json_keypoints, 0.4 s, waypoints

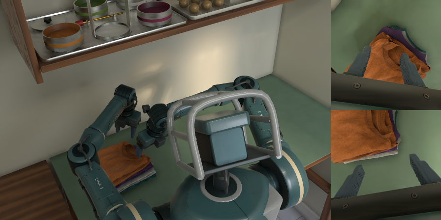R 448 12 185, 37 8 -92, 21 -98 1, 85. L 606 42 159, 22 2 -97, -73 -65 -18, 54. Base. Camera -467 377 1075, 73 -35 -59, -46 -89 -4
{"right": {"points": [402.8, 2.6, 296.1, 436.8, 62.8, 185.0, 458.8, -39.5, 185.5]}, "left": {"points": [579.1, 40.6, 275.9, 578.9, 18.3, 152.3, 633.2, 66.6, 165.6]}, "base": [0.0, 0.0, 0.000]}

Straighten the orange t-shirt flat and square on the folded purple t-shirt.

{"right": {"points": [399.6, -4.3, 292.8, 433.6, 55.8, 181.6, 455.5, -46.5, 182.2]}, "left": {"points": [575.8, 35.5, 261.8, 573.2, 23.7, 137.9, 632.3, 49.2, 151.7]}, "base": [-0.1, 0.0, 0.000]}
